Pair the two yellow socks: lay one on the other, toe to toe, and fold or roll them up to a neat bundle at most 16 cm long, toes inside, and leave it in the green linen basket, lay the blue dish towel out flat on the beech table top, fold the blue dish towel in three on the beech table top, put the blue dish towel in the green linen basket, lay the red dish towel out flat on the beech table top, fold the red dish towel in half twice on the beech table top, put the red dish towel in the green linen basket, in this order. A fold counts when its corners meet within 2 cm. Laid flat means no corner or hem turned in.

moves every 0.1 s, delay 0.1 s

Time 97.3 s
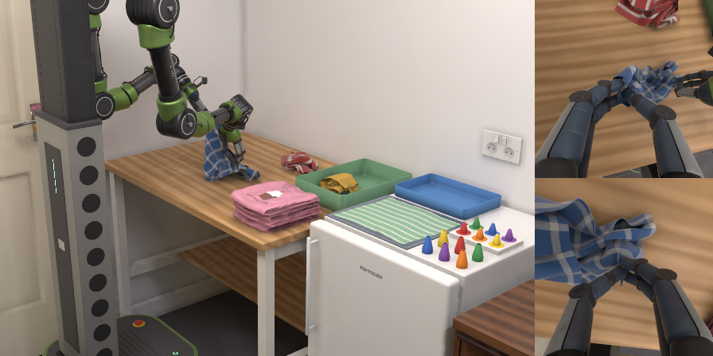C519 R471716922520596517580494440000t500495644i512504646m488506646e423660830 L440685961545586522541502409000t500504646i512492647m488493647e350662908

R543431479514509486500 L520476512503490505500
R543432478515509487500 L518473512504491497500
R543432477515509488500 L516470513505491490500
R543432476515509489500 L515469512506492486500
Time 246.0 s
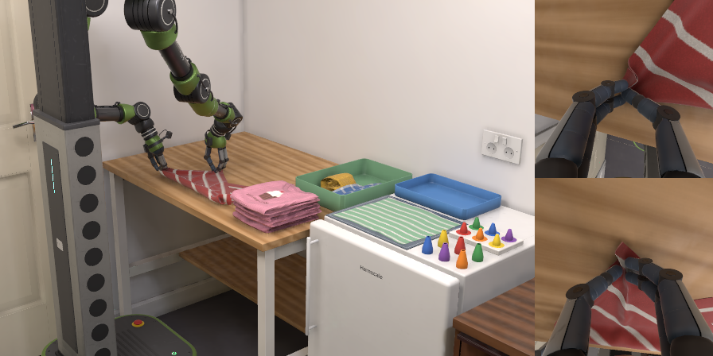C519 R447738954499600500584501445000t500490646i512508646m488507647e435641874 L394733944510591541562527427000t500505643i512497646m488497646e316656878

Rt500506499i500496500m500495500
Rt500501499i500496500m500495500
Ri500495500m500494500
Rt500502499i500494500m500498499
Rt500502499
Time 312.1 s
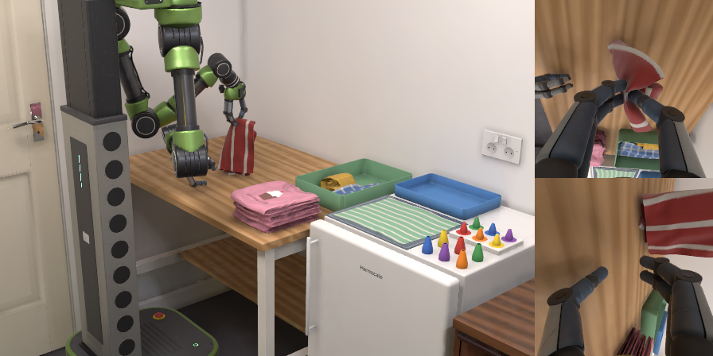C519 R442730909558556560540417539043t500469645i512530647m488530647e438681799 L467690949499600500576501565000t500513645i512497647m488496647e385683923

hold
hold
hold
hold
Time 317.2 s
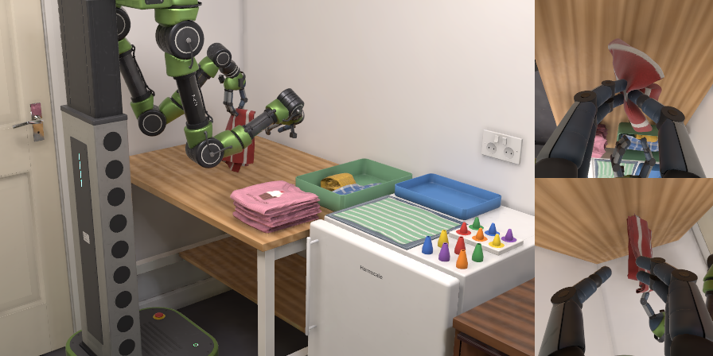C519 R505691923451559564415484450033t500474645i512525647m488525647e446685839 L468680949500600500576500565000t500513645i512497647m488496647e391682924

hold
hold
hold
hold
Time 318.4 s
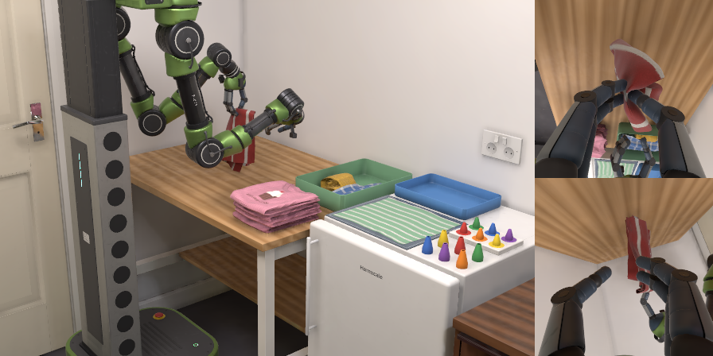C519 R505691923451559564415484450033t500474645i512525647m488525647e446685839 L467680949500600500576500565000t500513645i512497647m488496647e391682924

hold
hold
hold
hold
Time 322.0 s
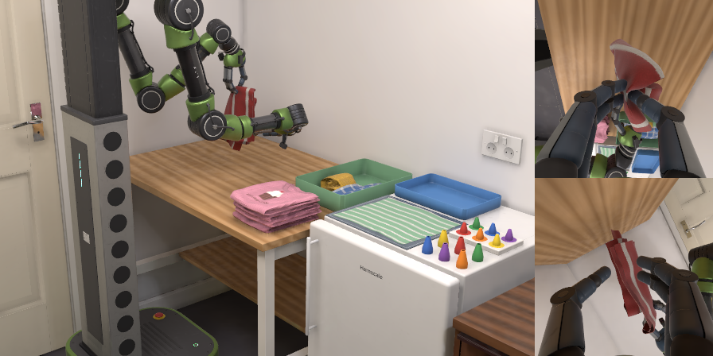C519 R492695929425534557434460436035t500473645i512526647m488526647e448662841 L468659950500600500576500565000t500513645i512497647m488496647e391660924

hold
hold
hold
hold
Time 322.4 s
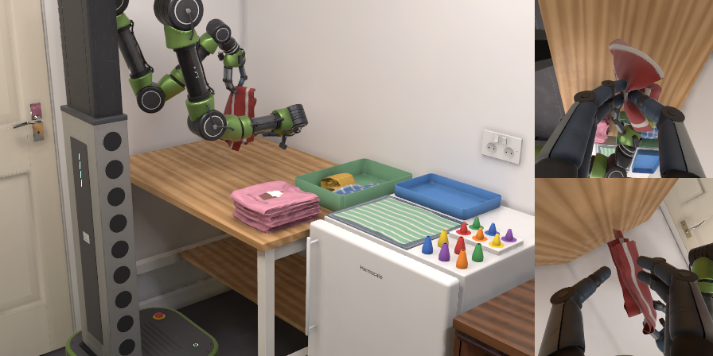C519 R492695929425534557434460437035t500473645i512526647m488526647e448662841 L467659950500600500576500565000t500513645i512497647m488496647e391660924

R499499500
hold
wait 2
R492503505
R485506511
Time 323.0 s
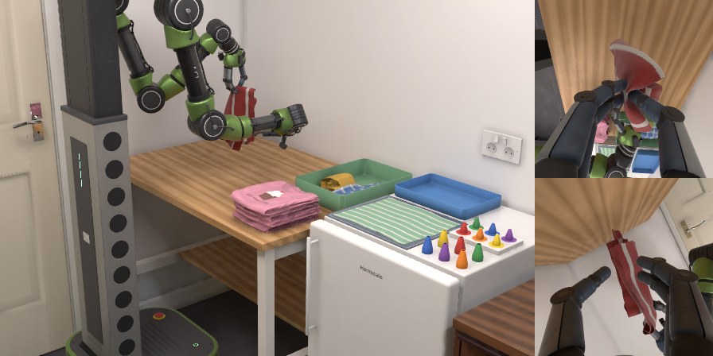C519 R491696930425534557434460437035t500473645i512526647m488526647e448662841 L468659950500600500576500565000t500513645i512497647m488496647e391660924

R479510515
R477510517
R477511517
R478510516499501500500
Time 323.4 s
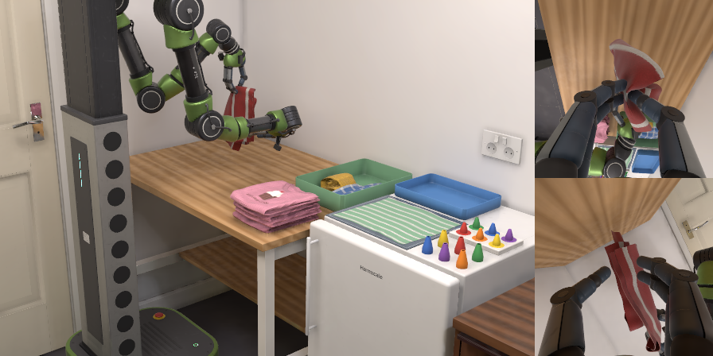C519 R485699935425534557434460436035t500473645i512526647m488526647e445663841 L467659950500600500576500565000t500513645i512497647m488496647e391660924

R483507511
hold
hold
hold
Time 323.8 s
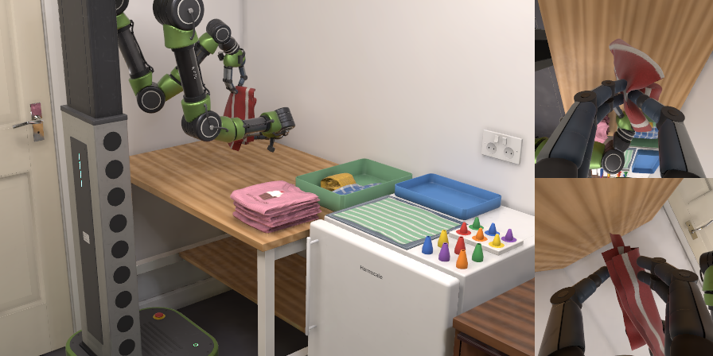C519 R481701938425534557433460437035t500473645i512526647m488526647e444663841 L467659950500600500576500565000t500513645i512497647m488496647e391660924

R499500500
hold
Rt500505500i500495500m500495500
hold
Ri500495500m500495500
Rt500504500i500495500m500495500
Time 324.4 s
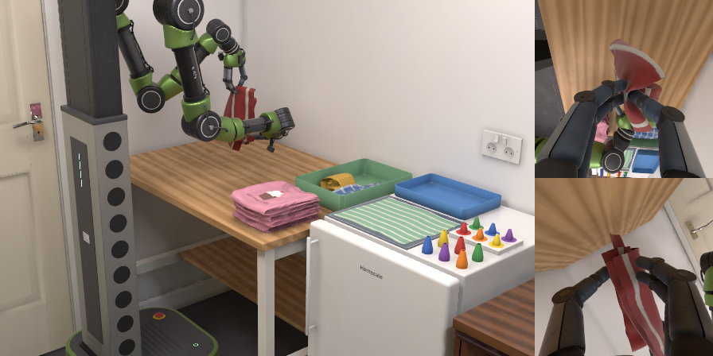C519 R481701938426534557433460437027t500477645i512521647m488521647e444663841 L467659950500600500576500565000t500513645i512497647m488496647e391660924

Rt500504500i500495500m500495500
Rt500504500i500495500m500495500
Rt500504500i500495500m500495500
Rt500504500i500495500m500495500
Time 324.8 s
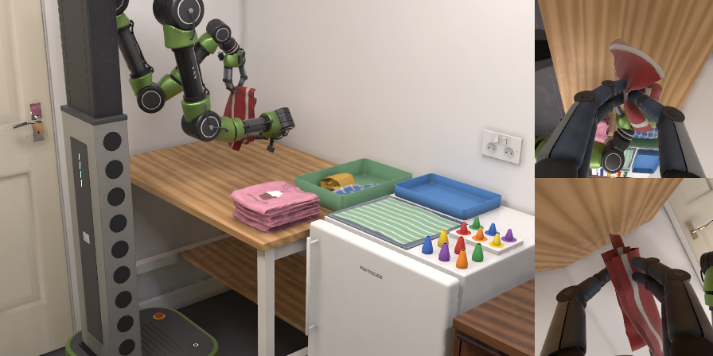C519 R481701938426534557433460437018t500481645i512517647m488517647e444663841 L467659950500600500576500565000t500513645i512497647m488496647e391660924

Rt500504500i500495500m500495500
Rt500504500i500495500m500495500
Rt500504500i500495500m500495500
Rt500504500i500495500m500495500
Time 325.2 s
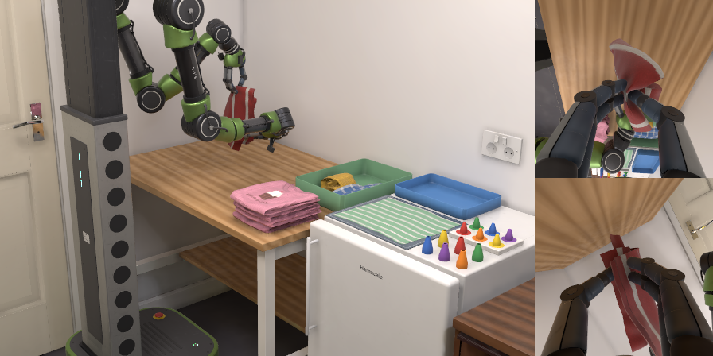C519 R481701938426534557433460437007t500486645i512511647m488511647e444663841 L467659950500600500576500565000t500513645i512497647m488496647e391660924

Rt500504500i500495500m500495500
Rt500504500i500495500m500495500
Rt500505500i500494500m500494500
Rt500505500i500494500m500494500
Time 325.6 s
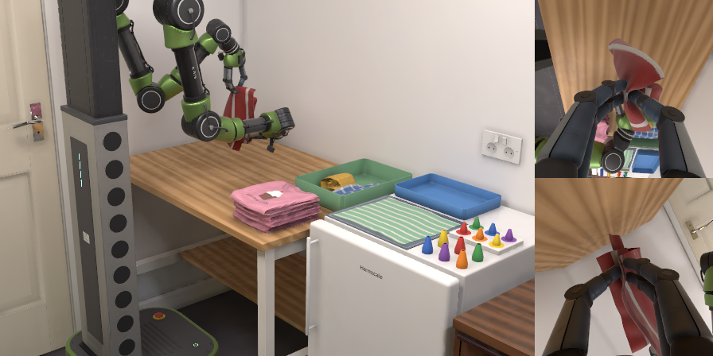C519 R481701938426534557433460437000t500489646i512507647m488507647e444663841 L467659950500600500576500565000t500513645i512497647m488496647e391660924

Rt500506499i500494499m500493499
Rt500514493i500488494m500488494
Rt500527485i500478488m500478488
Rt500535476i500471482m500471482
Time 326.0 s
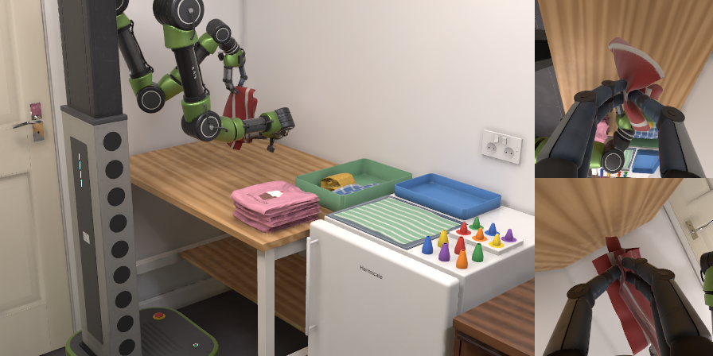C519 R481701938426534557433460437000t500490647i512505648m488505648e444663841 L467659950500600500576500565000t500513645i512497647m488496647e391660924

Ri500472483
hold
Rt500533478
hold
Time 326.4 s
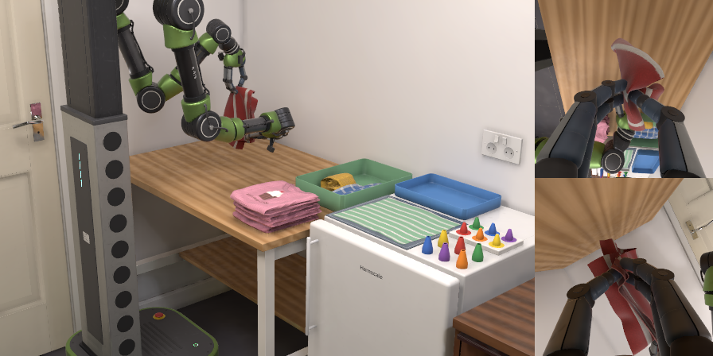C519 R481701938426534557433460437000t500491645i512503647m488504647e444663841 L468659950500600500576500565000t500513645i512497647m488496647e391660924

hold
hold
hold
hold
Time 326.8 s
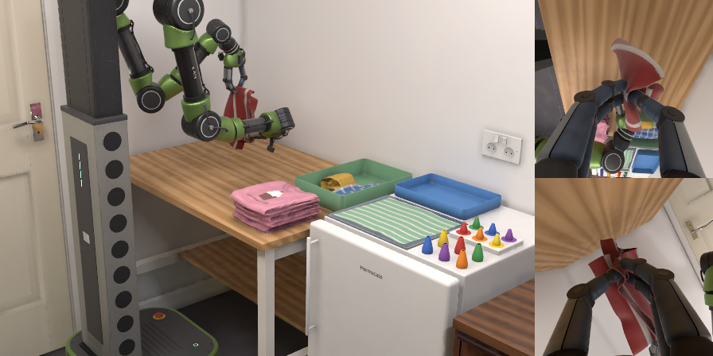C519 R481701938426534557433460437000t500491645i512503647m488504647e444663841 L467659950500600500576500565000t500513645i512497647m488496647e391660924

hold
hold
hold
hold
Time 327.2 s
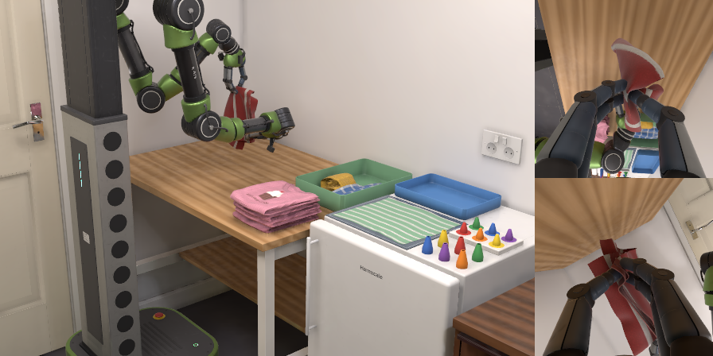C519 R481701938426534557433460437000t500491645i512503647m488504647e444663841 L467659950500600500576500565000t500513645i512497647m488496647e391660924

hold
hold
hold
hold
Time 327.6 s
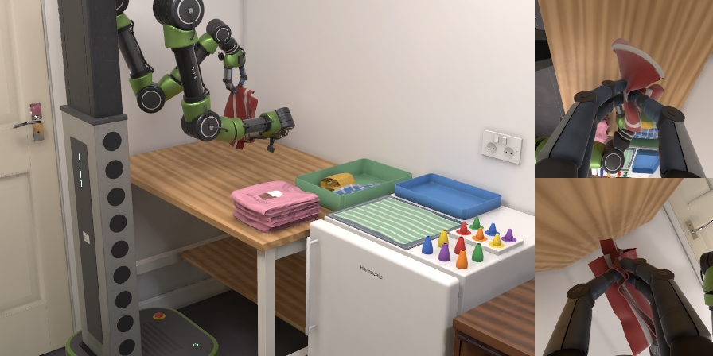C519 R481701938426534557433460437000t500491645i512503647m488504647e444663841 L468659950500600500576500565000t500513645i512497647m488496647e391660924

hold
R506485495499502493500 L498504502497499497500
R513470490498504487500 L498509504494499495500
R518457486498505482500 L497514506492498493500
R518453486498506481500 L497517506491498492500
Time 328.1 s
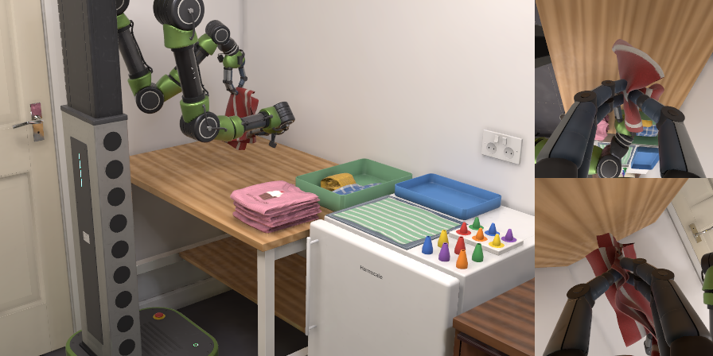C519 R485694936432543559427466440000t500492645i512503647m488504647e441664839 L468661951504600495576500566000t500513645i512497647m488496647e388661925

R516452489497506480500 L499518505490498492500
R514454492496506480500 L501519505490498492500
R511457495495505480500 L503518504490498492500
R508461497495504480500 L504519504491498492500
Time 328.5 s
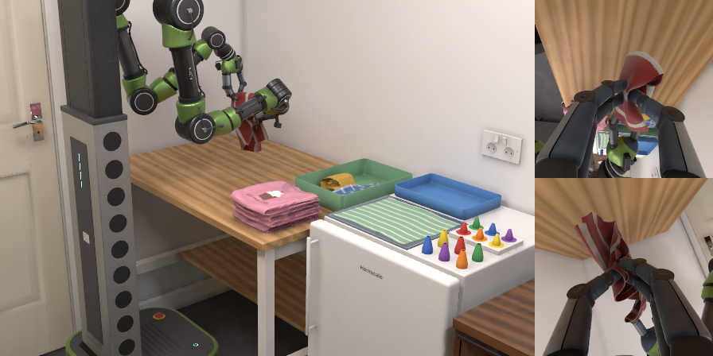C519 R490680933447559561418481446000t500492645i512503647m488504647e439664837 L468667952513598484574501567000t500513645i512497647m488496647e382663925

R506462499495504479500 L505518504491497491500
R505462501495504479500 L505519503491497491500
R504461502494505479500 L505520503491497491500
R503461502494505479500 L506520503491497491500
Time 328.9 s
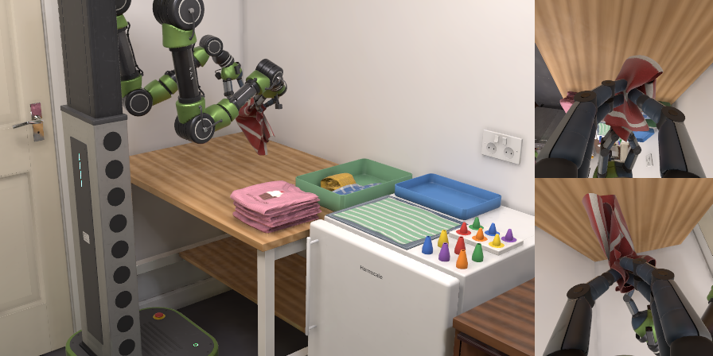C519 R493668933465573559413498451000t500492645i512503647m488503647e439664838 L470674953522594475572501569000t500513645i512497647m488496647e377664924

R503461502494505479500 L507521503491497491500
R503463502495504480500 L507520503491497492500
R502473502497503485500 L505514502493498494500
R501484501
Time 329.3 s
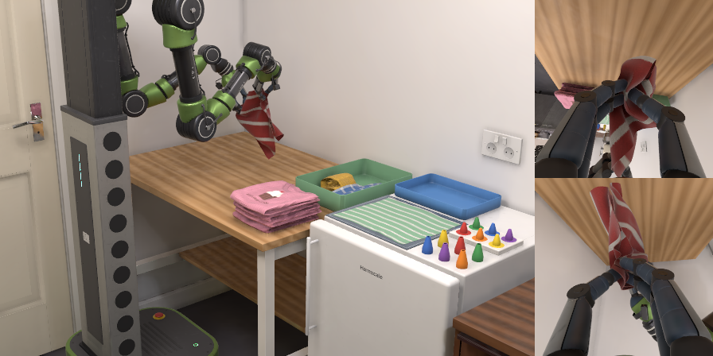C519 R494657933485582555412515455000t500492645i512503647m488503647e440664842 L473680954531589466570502571000t500513645i512497647m488496647e373664923

hold
hold
L499500499
hold
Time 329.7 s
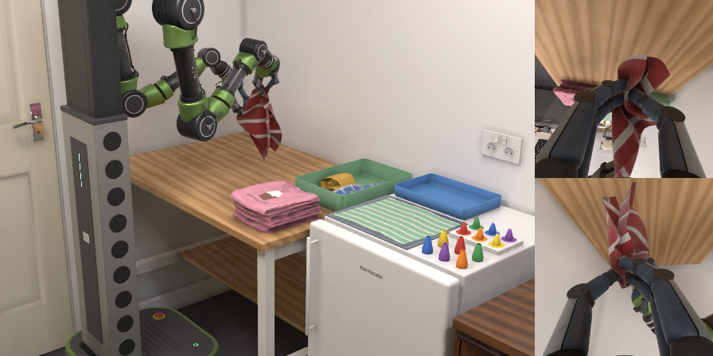C519 R495656934488583555412517455000t500492645i512503647m488503647e440663842 L473680954532588465570502571000t500513645i512497647m488497647e373664923

hold
R500499499 L497496502t500468480m500525485
R501499499499501501500 L495492504t500477487i500517490m500514491
L494488507501500500500t500497496i500495497m500494498
